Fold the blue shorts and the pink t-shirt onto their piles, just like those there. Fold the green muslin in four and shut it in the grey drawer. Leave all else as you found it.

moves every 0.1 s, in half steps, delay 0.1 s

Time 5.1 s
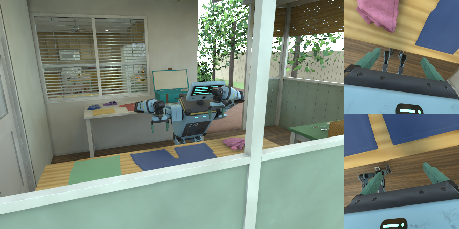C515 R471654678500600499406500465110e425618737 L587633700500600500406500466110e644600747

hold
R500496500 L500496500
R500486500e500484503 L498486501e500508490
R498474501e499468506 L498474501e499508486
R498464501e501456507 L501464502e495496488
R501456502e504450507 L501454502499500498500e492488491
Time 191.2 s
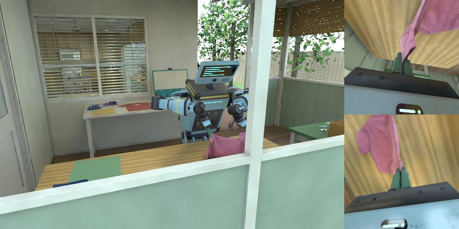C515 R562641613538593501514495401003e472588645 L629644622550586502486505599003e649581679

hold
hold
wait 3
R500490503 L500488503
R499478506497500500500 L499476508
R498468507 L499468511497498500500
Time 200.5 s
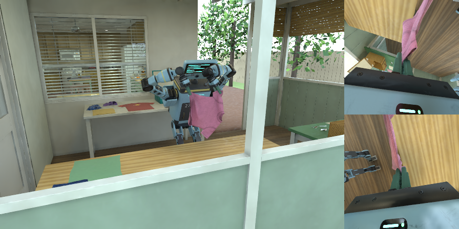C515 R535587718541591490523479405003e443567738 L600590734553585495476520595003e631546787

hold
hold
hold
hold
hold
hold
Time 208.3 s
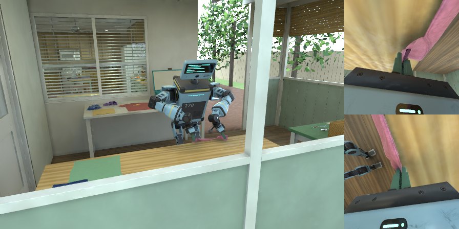C515 R542683697527596504517500401003e461603720 L609683709549587509483500598003e622602761

R508502475 L510502474
R506500479 L508500481
R504500489498500501500 L504500489
hold
hold
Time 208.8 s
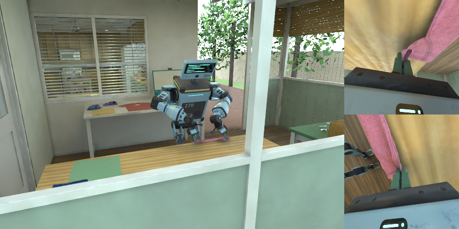C515 R544684692525597505517500402003e464604719 L611683703549587508483500598003e619604760

hold
hold
hold
hold
hold
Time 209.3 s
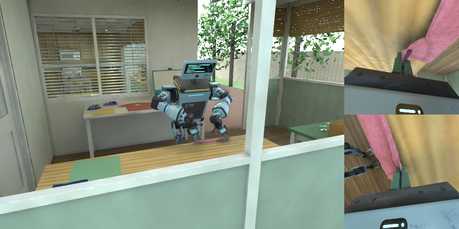C515 R544683692525597504517500402003e464604719 L611683703549587508483500598003e619604760

hold
hold
hold
hold
hold
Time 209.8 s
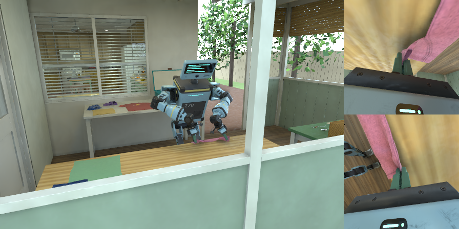C515 R544683692525597504517500402003e464604719 L611683703549587508483500598003e619604760

hold
hold
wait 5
B503500500
B511500500
B522500500
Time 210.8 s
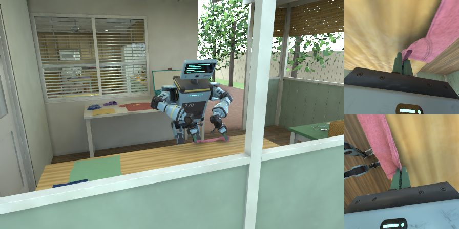C515 R544683691526597504517499402003e465604718 L612683702549587508483501598003e620604759

B533500500
B542500501
B550500501
B556501500
B561501500
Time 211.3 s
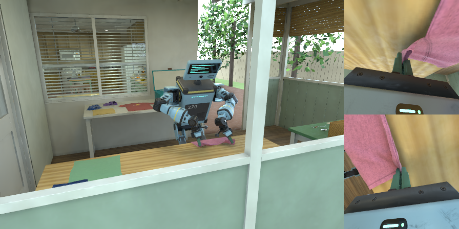C515 R553683668525597504517500402003e473604695 L620683679549587508483500598003e629604736

B564500501
B566500501
B565500500
R498498501 B564500500
B559500500
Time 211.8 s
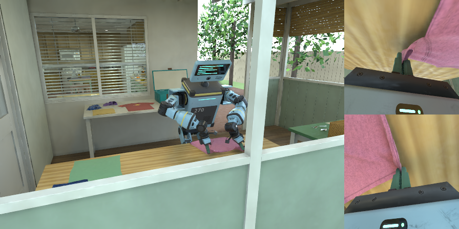C515 R566683634525597504518500402003e486604661 L633683645549587509482500598003e641604702

B553501501
B546501501
B537500500
B527500500
B517500500
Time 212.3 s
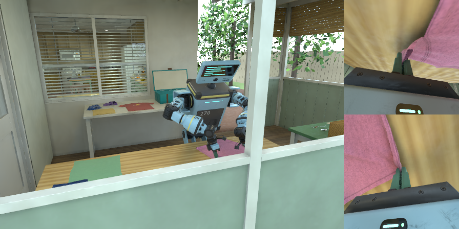C515 R574684611525597505518500402003e495604639 L642684623549587509482500598003e650604681

hold
hold
hold
hold
hold
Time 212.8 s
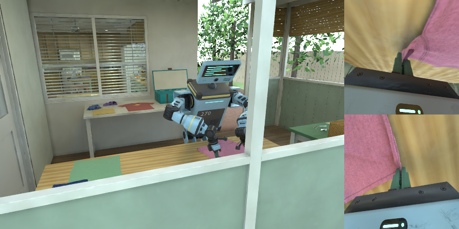C515 R575683610525597504518500402003e495604638 L642683622549587508482500598003e650604679

hold
hold
hold
R498498501 L498492504
R498496504497498500500 L496484508497498500500
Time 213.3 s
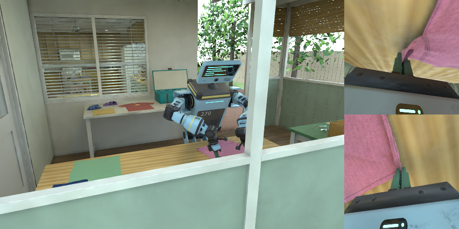C515 R575683610525597504518500402003e495604637 L642683622549587509482500598003e651604679

R497492505496496498500 L495476512496496498500
R498490507496496498500 L491472515497496500500
R498492507496496498500 L490470516496496501500
R496494508494494499500 L491470520494494499500
R495494509493492498500 L487472529493492498500
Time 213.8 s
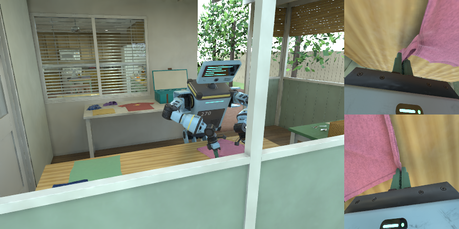C515 R574681612526596501522495403003e492603638 L640675627550587506478505597003e655596680

R495494512492490496500 L484474537490490498500
R495496512489486496500 L480474545489486499500e519460510
R495498512486482496500 L478474552487482500500e516460510
R494498515485482494500 L476480553484480500500e512468508
R494498515485482494500 L476486553484482500500e508474506
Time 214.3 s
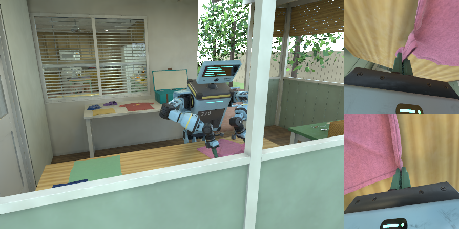C515 R572680615531595494535483408003e487602640 L635669639550587502465518592003e660586683

R493502514486482496500 L479498551486484499500
R495502512487484497500 L480508548487484497500
R495504512487484497500 L478518546489484499500
R495508512487484497500 L480526545489484499500
R496510511489486496500 L482528541487486497500
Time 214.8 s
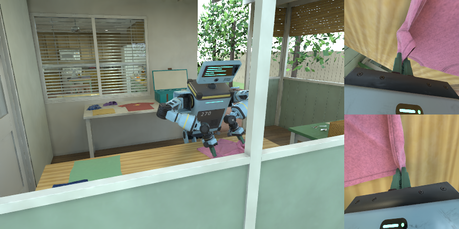C515 R571681619535593487548470418003e482603642 L629672653551586499452529583003e660585683

R496510508489488496500 L484528537487488497500e482504494
R496508508489490496500 L485528533490490498500e482506494
R496506508491492495500 L486530530492490496500
R498506507491492495500 L486530524491492495500
R497508505491494495500 L489528522491494495500
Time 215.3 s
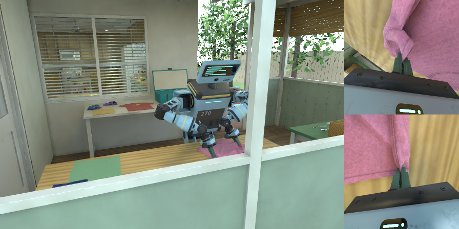C515 R570683621540590482554461426003e478604644 L625680661555584496446539574003e655588681

R497506505493494495500 L491524518492494496500
R498504504495496497500 L493520514493496498500
R498504501496498498500
L500504503
R500500500
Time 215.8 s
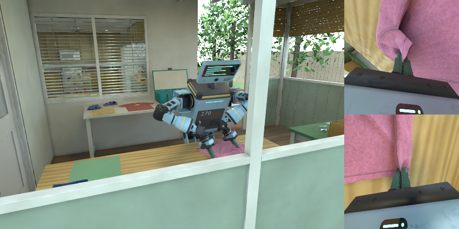C515 R569685622543588479555456429003e476606646 L623684664557582493445544571003e652591680

L500500500
hold
L500500500
R500500503503500503500 L498502504504498502500
R498502504507500505510 L497502505507498505510
R498502504512502508507 L495502507509500511507
R497502505517504514514e524482485 L494502508514502517515
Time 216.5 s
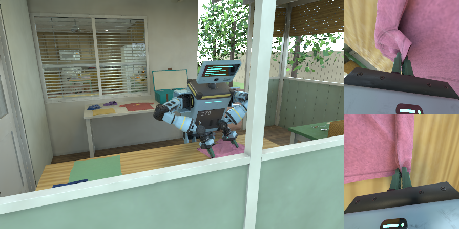C515 R569685623540590483556462427012e478605645 L623684665553585497442538572010e655592681

R495502507522506518500 L494500508518502522500
R491502508526510520513 L494500508520502528516
R492500509528510521500 L492500509520504530500
R495500512526508522511 L492502512518502532510e551508518
R495498512526508522500 L490502513517500533500
